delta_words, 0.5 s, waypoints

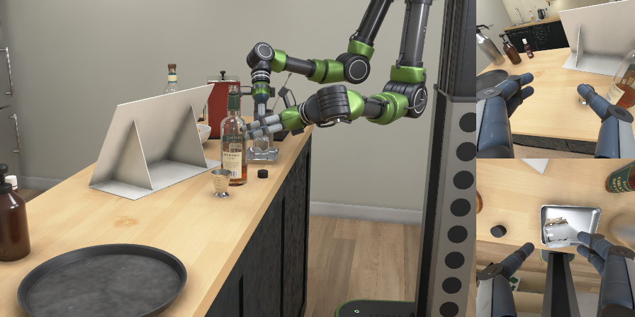R 72 452 1839, 0 100 0, 0 0 100, 66, tips 0 -43 145, 12 41 146, -12 41 146. L 29 365 1428, -94 33 9, 18 25 95, 68, tips 0 43 145, 12 -42 147, -12 -42 146. Base. Camera 1491, 0 29 96, 100 1 0

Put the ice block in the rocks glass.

R down 35 away 1 ccw 1 open 1t500500500i500500500m500500500 L away 1 tipaway 1 tipright 1 open 1t500500500i500499500m500500500 B500500500
